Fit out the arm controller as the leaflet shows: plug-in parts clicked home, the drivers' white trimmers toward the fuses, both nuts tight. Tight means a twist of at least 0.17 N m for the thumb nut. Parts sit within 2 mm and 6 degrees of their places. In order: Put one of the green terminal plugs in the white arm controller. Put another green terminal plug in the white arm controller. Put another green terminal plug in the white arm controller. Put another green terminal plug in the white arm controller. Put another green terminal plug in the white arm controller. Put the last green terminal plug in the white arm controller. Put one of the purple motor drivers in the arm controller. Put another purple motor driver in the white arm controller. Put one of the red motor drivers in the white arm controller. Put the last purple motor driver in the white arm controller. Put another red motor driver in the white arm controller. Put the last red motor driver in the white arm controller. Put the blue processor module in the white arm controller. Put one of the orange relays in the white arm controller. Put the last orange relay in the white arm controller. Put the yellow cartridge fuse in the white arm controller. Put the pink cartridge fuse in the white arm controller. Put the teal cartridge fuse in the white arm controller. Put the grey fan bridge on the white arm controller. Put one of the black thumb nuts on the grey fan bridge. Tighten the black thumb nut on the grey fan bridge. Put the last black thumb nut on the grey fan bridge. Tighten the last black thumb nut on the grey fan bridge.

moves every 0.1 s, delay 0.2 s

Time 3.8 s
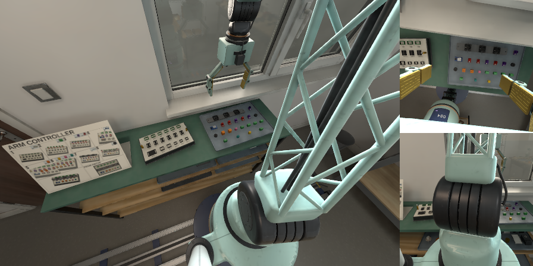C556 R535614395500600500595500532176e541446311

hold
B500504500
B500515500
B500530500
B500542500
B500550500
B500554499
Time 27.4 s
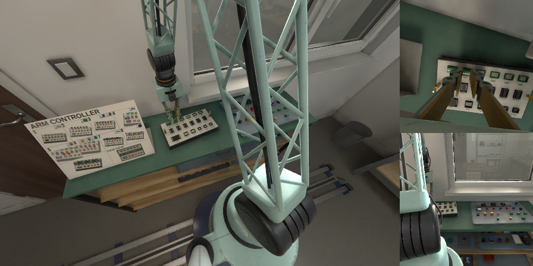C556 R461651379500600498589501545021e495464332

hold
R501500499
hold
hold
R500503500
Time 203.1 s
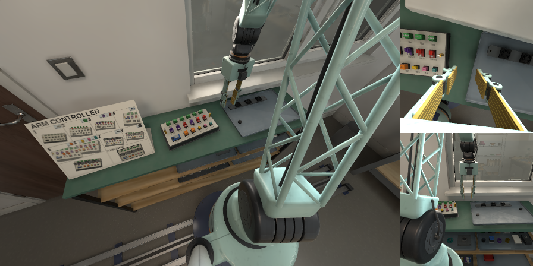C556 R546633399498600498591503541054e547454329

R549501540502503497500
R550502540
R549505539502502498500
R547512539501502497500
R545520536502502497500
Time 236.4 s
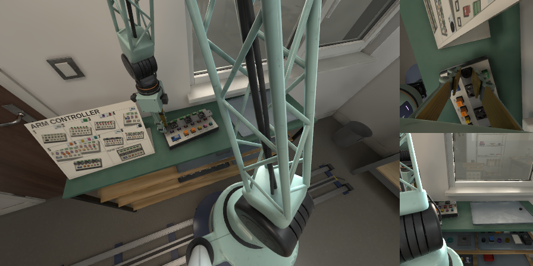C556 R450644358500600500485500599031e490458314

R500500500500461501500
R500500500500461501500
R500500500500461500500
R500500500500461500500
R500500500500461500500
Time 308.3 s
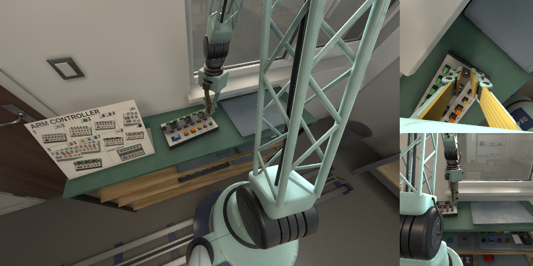C556 R515644391500600500568500427022e528457334

R500499500500539500500
R500499500500540500500
R500499500500539500500
R500499500500539500500
R500499500500540500500
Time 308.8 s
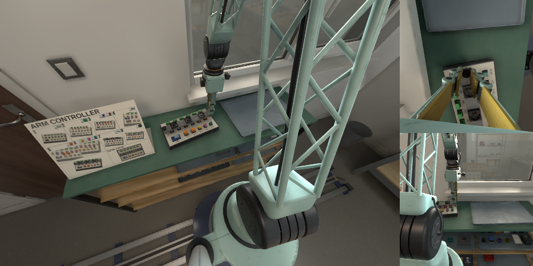C556 R515644391500600500500500400022e528457334

R500499500500539500500
R500499500500537500500
R500499500500525500500
R500499500500510500500
hold
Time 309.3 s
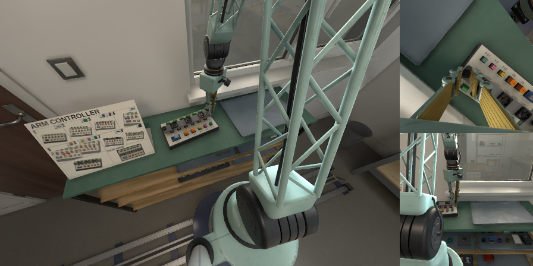C556 R515644391500600500439500421022e528457334

hold
R500499500500500500500
R500499500500498500510
R500499500500498500509
hold
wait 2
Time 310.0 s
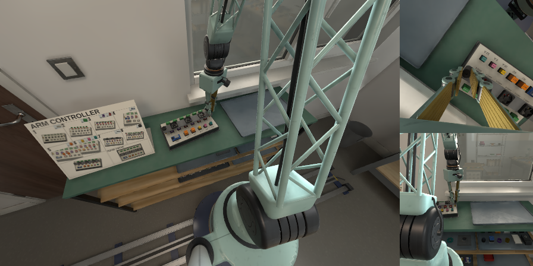C556 R515644391500600500439500421029e528457333

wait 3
R500501500
hold
R500501500
hold
hold
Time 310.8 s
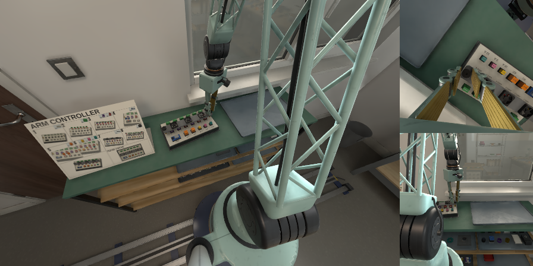C556 R515644391500600500439500420031e528457334

R500485500500500500540
R500468499500500500540
R500450496500498500540
R501442494500494500540
R503442481499482500540
R504452468499471500540
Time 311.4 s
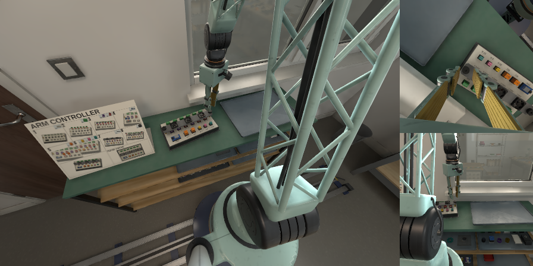C556 R515628390499600501441500419052e532448316

R504473462499465500527
R505491461499464499500
R504501469498471499500
R503501478498480500500
R502500490498490500500
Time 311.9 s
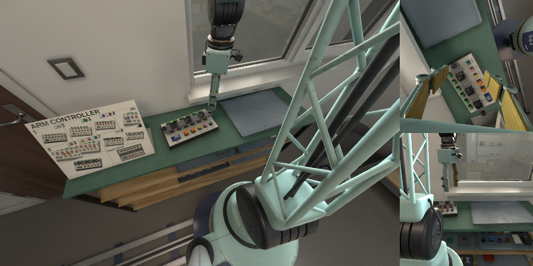C556 R517611373500600502494502400100e537441291

hold
hold
R500501500
R500501499499500500500
hold
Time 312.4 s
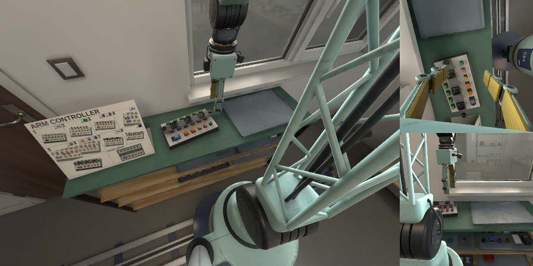C556 R518611369499600501507501400100e537440290

hold
hold
hold
hold
hold
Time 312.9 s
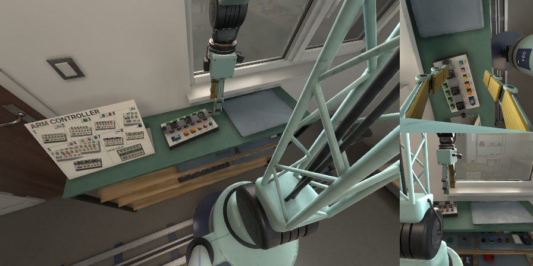C556 R518612368499600500507500400100e537440291

hold
hold
hold
hold
hold
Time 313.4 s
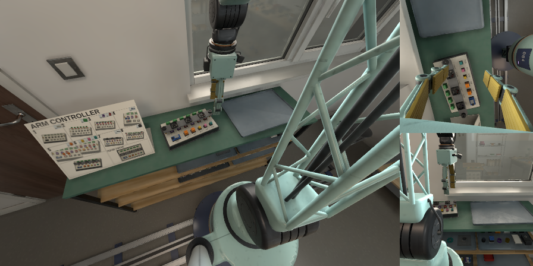C556 R518612368499600500507500400100e537440291

done
